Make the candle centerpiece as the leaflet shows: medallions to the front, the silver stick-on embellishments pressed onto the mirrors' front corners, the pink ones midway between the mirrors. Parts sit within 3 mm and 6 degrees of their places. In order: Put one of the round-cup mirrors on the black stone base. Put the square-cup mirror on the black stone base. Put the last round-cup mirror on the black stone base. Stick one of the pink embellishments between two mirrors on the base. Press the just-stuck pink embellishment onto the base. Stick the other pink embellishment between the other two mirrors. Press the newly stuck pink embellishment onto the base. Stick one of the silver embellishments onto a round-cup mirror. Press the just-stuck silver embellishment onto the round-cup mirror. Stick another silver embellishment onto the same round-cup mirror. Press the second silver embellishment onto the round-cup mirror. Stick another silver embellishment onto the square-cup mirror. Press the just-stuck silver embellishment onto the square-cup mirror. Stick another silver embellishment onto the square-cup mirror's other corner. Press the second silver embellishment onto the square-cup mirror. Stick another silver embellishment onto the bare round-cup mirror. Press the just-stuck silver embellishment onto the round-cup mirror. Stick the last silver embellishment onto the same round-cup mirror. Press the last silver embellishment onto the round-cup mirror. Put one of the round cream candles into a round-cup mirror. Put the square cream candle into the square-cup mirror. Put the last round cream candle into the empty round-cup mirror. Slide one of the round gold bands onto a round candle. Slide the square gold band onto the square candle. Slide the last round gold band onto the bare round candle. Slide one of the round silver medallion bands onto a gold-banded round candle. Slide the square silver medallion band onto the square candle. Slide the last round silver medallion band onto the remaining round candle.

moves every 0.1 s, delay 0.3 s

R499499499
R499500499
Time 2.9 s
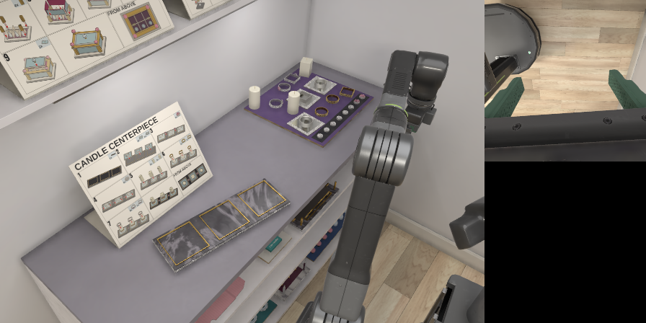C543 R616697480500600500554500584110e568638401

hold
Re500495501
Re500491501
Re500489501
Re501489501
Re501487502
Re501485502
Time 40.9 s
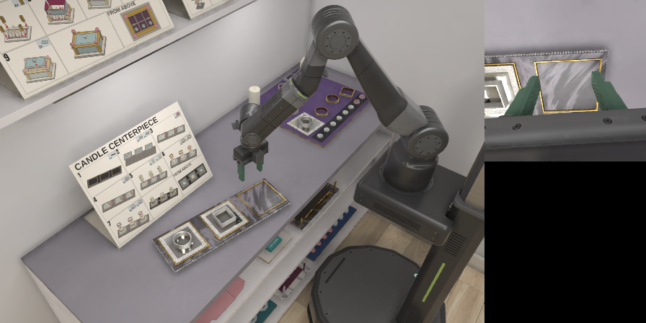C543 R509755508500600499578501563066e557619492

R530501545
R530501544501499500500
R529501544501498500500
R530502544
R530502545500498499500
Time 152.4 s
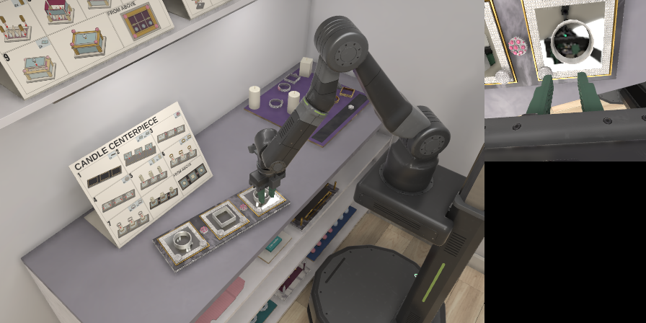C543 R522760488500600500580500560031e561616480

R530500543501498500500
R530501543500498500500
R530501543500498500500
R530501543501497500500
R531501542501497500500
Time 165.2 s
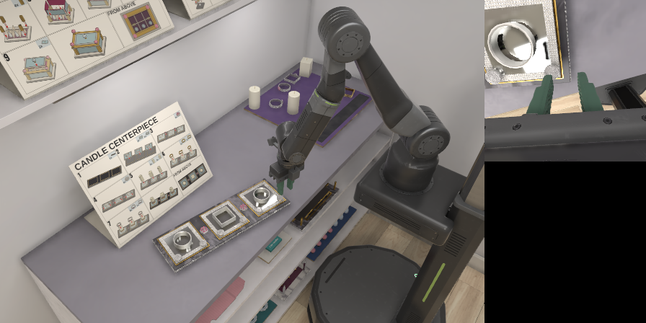C543 R536764496500600500580500560031e560617483

hold
R502500502
R503500502
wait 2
R500492508500500500535
R498485517
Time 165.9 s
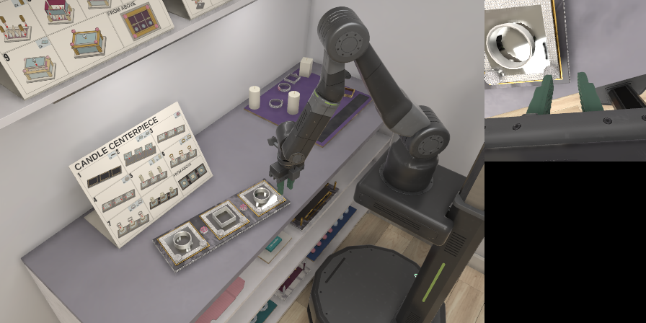C543 R536764496500600500580500560031e560617483

R496484531
R494485543
R492488550
R492491552
R492492552
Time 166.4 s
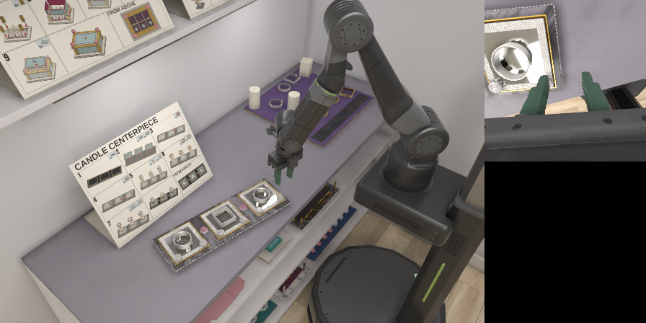C543 R534758509500600500580500560063e564613493

R492493552
R492493553
R493493553
R493493553
R492493552
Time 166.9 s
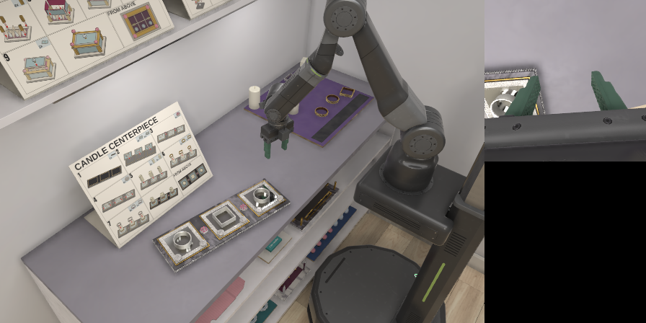C543 R529753538500600500580500560066e565614511

R492493552
R492493552
R492493552
R492493552
R492493552
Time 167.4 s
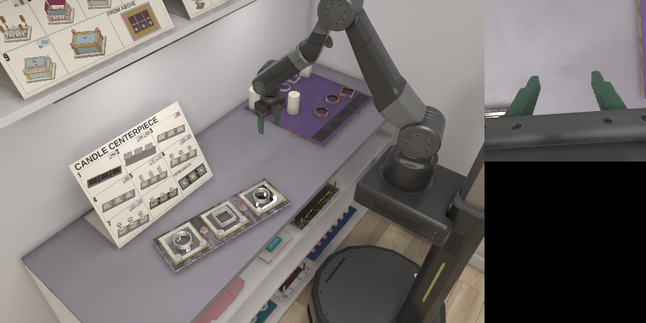C543 R523750567500600500580500560066e566619527

R492493552
R492493552
R492493552
R492493552
R492494551
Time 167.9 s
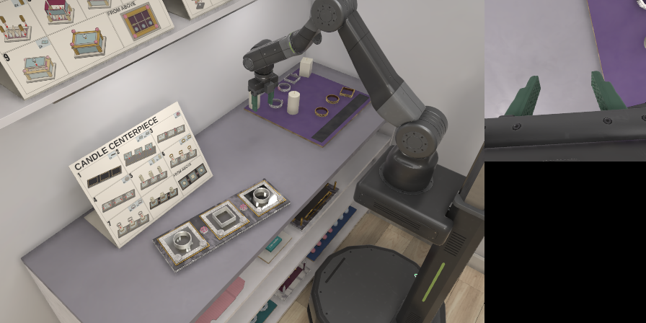C543 R518746597500600500580500560066e565629542

R493496550
R493498546
R495503532
R497507518
R499505507
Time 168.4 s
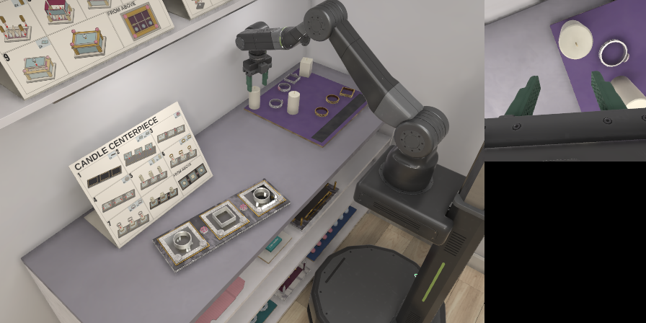C543 R514744625501600500580500560066e562645557

hold
hold
hold
hold
R500499499
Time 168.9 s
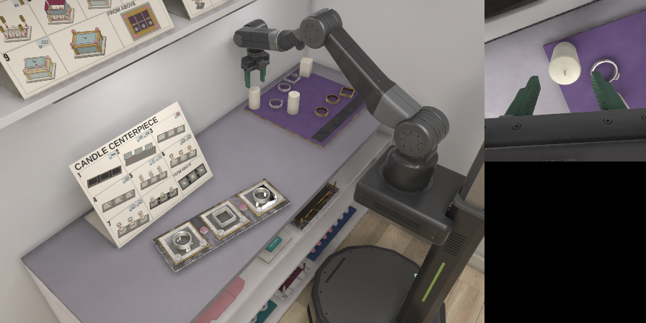C543 R513746630500600500580500560066e561650560

R500499498
R500499498
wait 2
R500508501
R500518502500501500500
R501523501
R501521499
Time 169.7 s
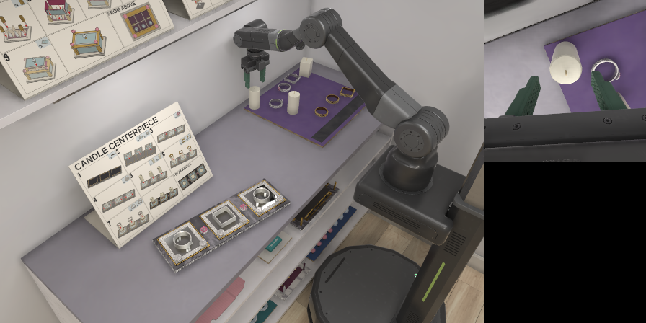C543 R512746630500600500580500560066e561651560

R501516499
R501510499
R501505499
hold
hold
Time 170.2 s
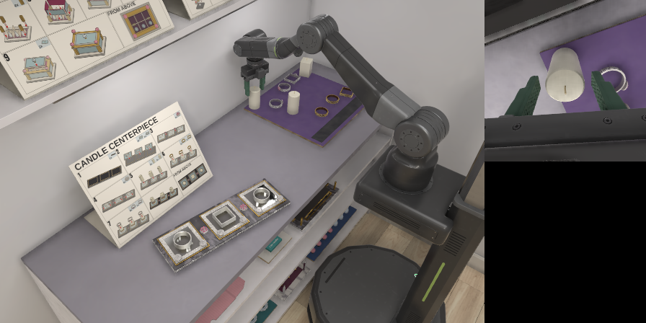C543 R512757631500600500580500559066e559657562

hold
R500499499500500501471
hold
hold
hold
hold
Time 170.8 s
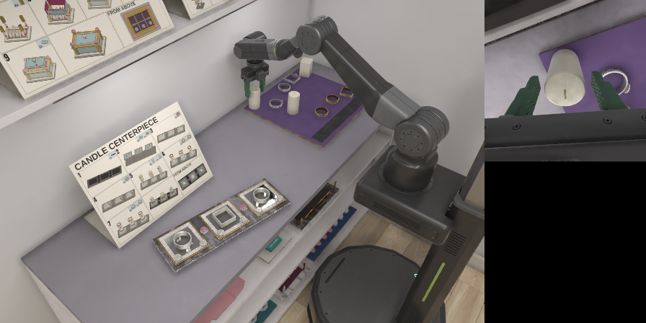C543 R512758630500600500580500559066e559657562

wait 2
R501498499
R500493497
R500485494
R498483482
R495486465
